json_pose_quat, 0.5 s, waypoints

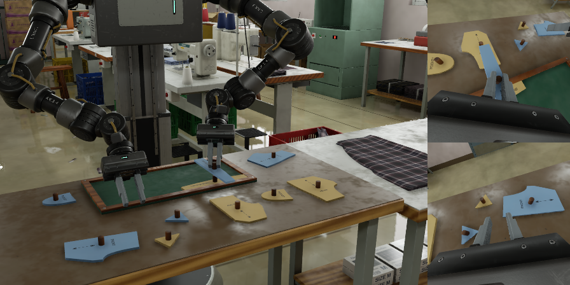R 632 -186 74, 76 5 -65, 6 -100 -1, 32. L 491 79 85, 67 -31 -67, -43 -90 -1, 13. Camera 1723 -382 563, -89 33 -30, 35 94 -1
{"right": {"position": [0.632, -0.186, 0.074], "rotation": [0.015, -0.908, -0.026, -0.418], "gripper": 0.032}, "left": {"position": [0.491, 0.079, 0.085], "rotation": [0.087, 0.891, -0.202, 0.397], "gripper": 0.013}}

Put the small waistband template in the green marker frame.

{"right": {"position": [0.686, -0.273, 0.057], "rotation": [-0.075, -0.895, 0.167, -0.408]}, "left": {"position": [0.453, -0.020, 0.086], "rotation": [0.200, 0.796, -0.450, 0.352], "gripper": 0.000}}
